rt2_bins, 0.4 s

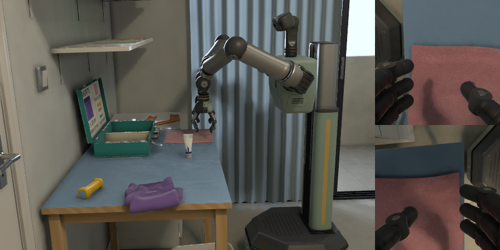R 501 -100 851, -1 0 -100, -100 0 1, 47, tips 0 -32 144, 23 33 147, 0 33 147, -23 33 147. L 507 86 848, 0 1 -100, 100 0 0, 53, tips 0 36 145, 23 -35 147, 0 -35 147, -23 -35 147. Base. Camera 581 2034 1352, 1 -97 -24, -100 0 -3

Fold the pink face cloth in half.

0 127 130 104 128 128 128 172 128 131 127 128 126 128 128 127 128 128 126 128 126 128 106 128 128 128 164 128 124 128 128 130 128 128 130 128 128 130 128 128 128 128
